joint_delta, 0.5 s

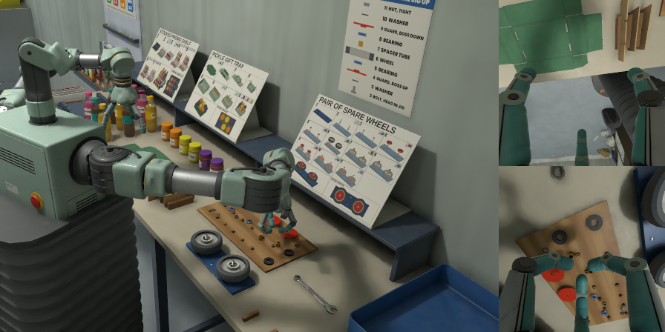R joints 92 73 -104 99 -119 93 73, 438 -466 75, -1 0 -100, -27 96 0, 22, tips 0 -22 133, 15 9 133, -16 9 133. L joints 108 40 -95 104 -113 114 -64, 478 192 250, 0 0 -100, 0 -100 0, 142, tips 0 82 147, 71 -41 147, -71 -41 147. Torso joints 410. Base. Camera -640 -1026 923, 76 46 -46, 54 -84 4

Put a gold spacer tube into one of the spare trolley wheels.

R443448499409528426411496t500504500i500499500m501500500 L500501500501500500501500 B500500500
